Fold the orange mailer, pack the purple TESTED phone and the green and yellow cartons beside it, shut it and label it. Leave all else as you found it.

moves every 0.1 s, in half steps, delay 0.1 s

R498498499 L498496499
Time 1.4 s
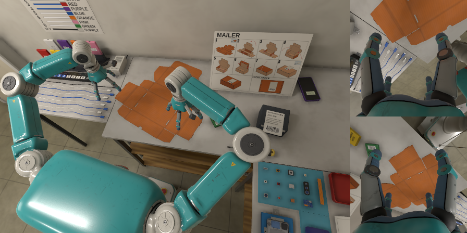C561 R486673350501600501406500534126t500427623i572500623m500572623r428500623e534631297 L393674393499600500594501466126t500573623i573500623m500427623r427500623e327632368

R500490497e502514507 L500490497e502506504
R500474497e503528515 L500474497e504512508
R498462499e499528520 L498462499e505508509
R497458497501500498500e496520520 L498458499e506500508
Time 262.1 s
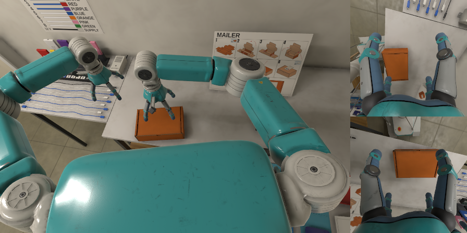C561 R464656349500600495429504571126t500427623i573500623m500572623r428500623e535614342 L409653373492599507429490570126t500573623i573500623m500427623r427500623e361594318

R501496498t500503500i497500500m500498500r502500500
R513502497499506504500t500511500i489500500m500490500r511500500
R527508496500514510500t500512500i488500500m500489500r512500500
R544514497497522516500t500510500i489500500m500490500r511500500
R553520495496526520500t500507499i489500499m500490499r510500499
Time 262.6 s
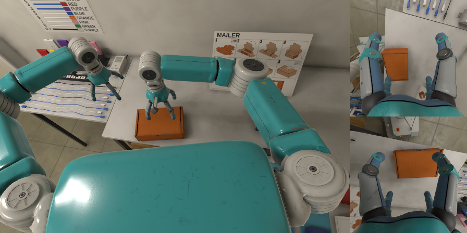C561 R468657349495600495434501575111t500438623i562500624m500563624r438500624e544618342 L409653373492599507429490570126t500573623i573500623m500427623r427500623e361594318

R559522494496530520500t500506500i489500500m500490500r511500500
R559522494496530520500t500505500i489500500m500490500r511500500
R558520496496530520500t500505500i488500500m500489500r512500500
R558522496496530520500t500507500i488500500m500489500r511500500
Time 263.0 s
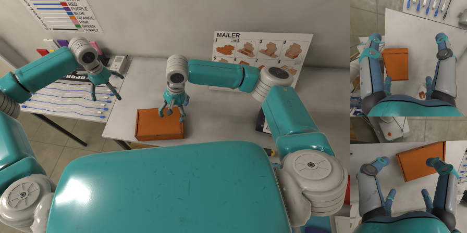C561 R480663348478597495453494588093t500445623i550500623m500552624r450500623e564628338 L409653373492599507429490570126t500573623i573500623m500427623r427500623e361594318

R559522494496530520500t500508500i488500500m500489500r512500500
R558522493496530520500t500508500i488500500m500488500r512500500
R558522493496530520500t500508500i488500500m500488500r512500500
R556520495496530520500t500509500i488500500m500488500r512500500
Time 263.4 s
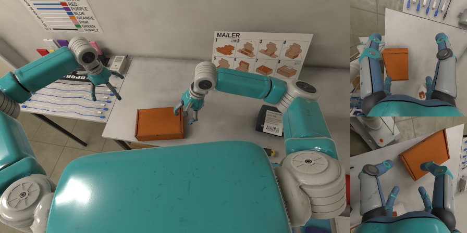C561 R492668348462592499476491597071t500454623i537500623m500539624r463500623e583636328 L409653373492599507429490570126t500573623i573500623m500427623r427500623e361594318

R556520495496530520500t500512500i488500500m500487500r513500500
R558520493496530520500t500512500i488500500m500487500r512500500
R557518490496530520500t500512500i494500500m500494500r506500500
R556518489496530520500t500512500i495500500m500493500r505500500
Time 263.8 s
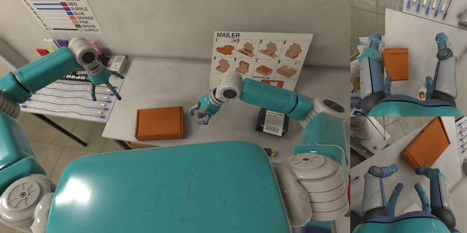C561 R505673347449586507500492600044t500467623i523500624m500525624r476500624e599641312 L409653373492599507429490570126t500573623i573500623m500427623r427500623e361594318

R557516487496530520500t500508500i498500499m500497499r503500499
R557514487496530520500t500505498i489500496m500488496r511500496
R557514485498530522500t500505500i499500500m500498500r502500500
R555512483498530522500t500505498i493500497m500492497r507500497
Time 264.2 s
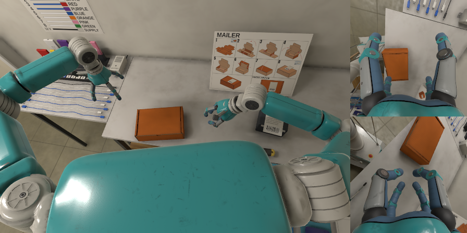C561 R517677345439577518524496597027t500477623i517500622m500518622r483500622e612643293 L409653373492599507429490570126t500573623i573500623m500427623r427500623e361594318

R555512483496530520500t500500501i504500502m500503502r496500502
R555510483496530520500t500501500i503500501m500503501r497500501
R555510480496530520500t500500501
R556508479496532520500
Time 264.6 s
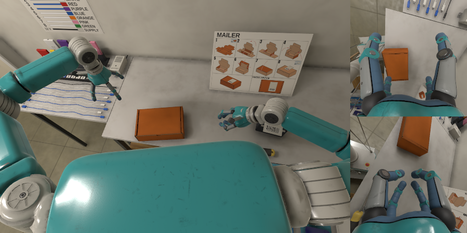C561 R529679342433567531545504589025t500479623i518500623m500518623r482500623e620639274 L409653373492599507429490570126t500573623i573500623m500427623r427500623e361594318

R555506478498532522500m500501500
R555506478498530522500
R556506476496530520500
R556506476496530520500
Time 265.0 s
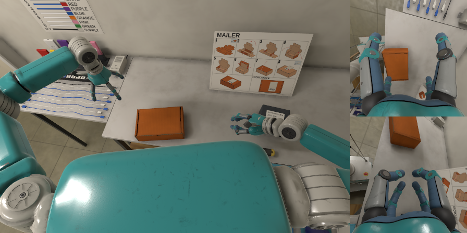C561 R541681337431558545563515576026t500480623i519500623m500520623r481500623e624633257 L409653373492599507429490570126t500573623i573500623m500427623r427500623e361594318

R554504475496530520500
R554504475496532520500
R554504475496532520500
R554504475498530519500
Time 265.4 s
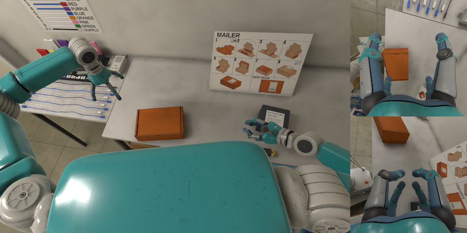C561 R554682332435549559575528560026t500480623i520500623m500520623r481500623e624627243 L409653373492599507429490570126t500573623i573500623m500427623r427500623e361594318

R553504474499530520500
R554504472498530522500
R553504474498530522500
R553506474496530520500
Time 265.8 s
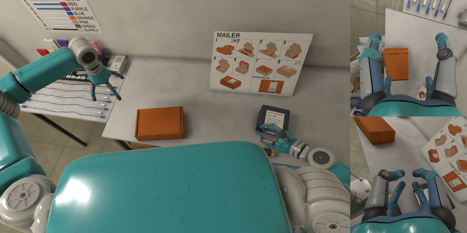C561 R566683327443540572581542541026t500480623i520500623m500520623r481500623e611636221 L409653373492599507429490570126t500573623i573500623m500427623r427500623e361594318

R552506475496530520500
R550508477498530522500
R552512478499530523500
R552516478501530521500
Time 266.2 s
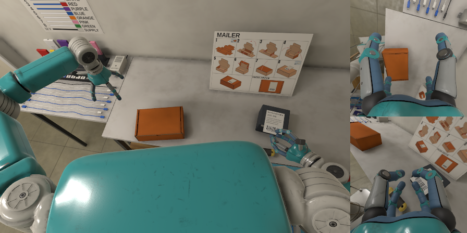C561 R578685322455533583580556521026t500480623i520500623m500520623r481500623e598641209 L409653373492599507429490570126t500573623i573500623m500427623r427500623e361594318

R548530483502528520500
R540544489506524521500
R524550499510516516500
R506552508511506509500
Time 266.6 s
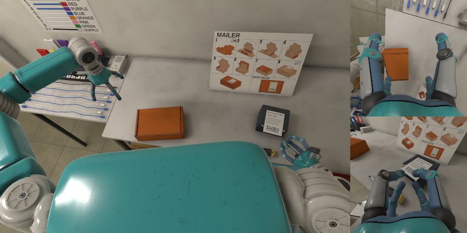C561 R588693319467524591573568509026t500480623i520500623m500520623r481500623e583652207 L409653373492599507429490570126t500573623i573500623m500427623r427500623e361594318

R497542510509502505500
R495530509506500502500
R497516503503500500500
R500504500e503502503
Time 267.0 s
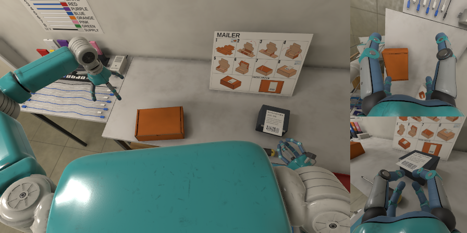C561 R587701321467518593571570512026t500480623i520500623m500520623r481500623e577659212 L409653373492599507429490570126t500573623i573500623m500427623r427500623e361594318

R500498500
hold
hold
R498498509
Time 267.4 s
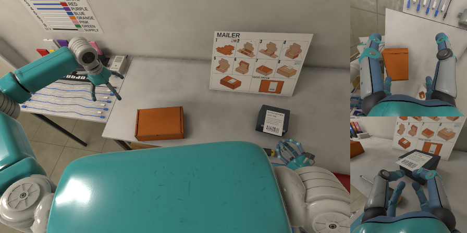C561 R587702321468518593571569512026t500480623i520500623m500520623r481500623e578659212 L409653373492599507429490570126t500573623i573500623m500427623r427500623e361594318

R495500519500498500500
R490500531
R489500538
R490500534
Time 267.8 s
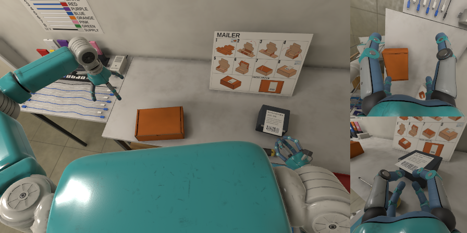C561 R586702326467518593571569512026t500480623i520500623m500520623r481500623e580661216 L409653373492599507429490570126t500573623i573500623m500427623r427500623e361594318

R490500525
R493498518
R494496513
R496498507
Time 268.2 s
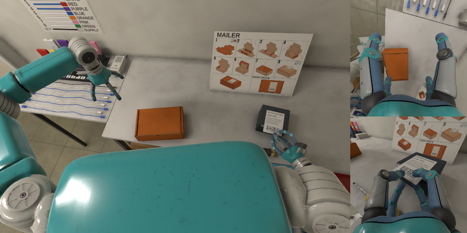C561 R584702332467518593571569512026t500480623i520500623m500520623r481500623e581663219 L409653373492599507429490570126t500573623i573500623m500427623r427500623e361594318

hold
hold
R500498500t500502500i498500500m500498500r502500500
R500498503t500505500i496500500m500495500r505500500
hold
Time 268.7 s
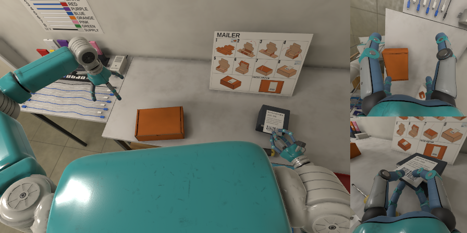C561 R584702332467518593571569512024t500481623i519500623m500519623r481500623e581663220 L409653373492599507429490570126t500573623i573500623m500427623r427500623e361594318

Rt500505500i495500500m500495500r505500500
Rt500505500i495500500m500495500r505500500
Rt500505500i495500500m500495500r505500500
Rt500505500i495500500m500495500r505500500
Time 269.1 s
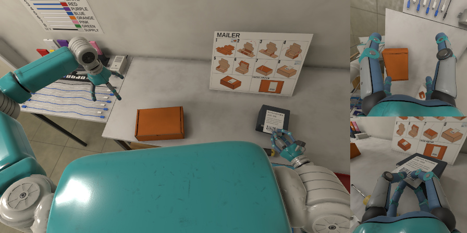C561 R584702333467518593571569512013t500487623i514500623m500514623r487500623e581663220 L409653373492599507429490570126t500573623i573500623m500427623r427500623e361594318

Rt500505500i495500500m500494500r505500500
Rt500505500i495500500m500494500r505500500
Rt500505500i495500500m500494500r506500500
Rt500500499i494500499m500494499r501500499
